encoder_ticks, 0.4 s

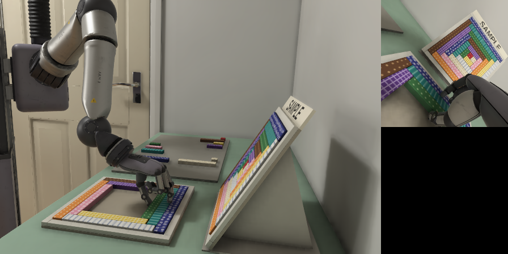R joints 148 49 -69 106 -54 50 31, 244 -603 24, 21 -17 -96, 74 -61 27, 20, tips 12 16 105, 13 62 106, 5 36 62, -8 33 55. Torso joints 720. Base. Camera 18 -1165 302, 46 87 -19, 89 -46 3
3736,2605,1262,3259,1437,2616,2401,20,12,16,105,13,62,106,5,36,62,-8,33,55,720,0,0,2048

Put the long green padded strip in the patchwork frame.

3741,2595,1246,3279,1435,2633,2400,18,13,19,105,13,62,106,5,36,63,-8,33,56,720,0,0,2048
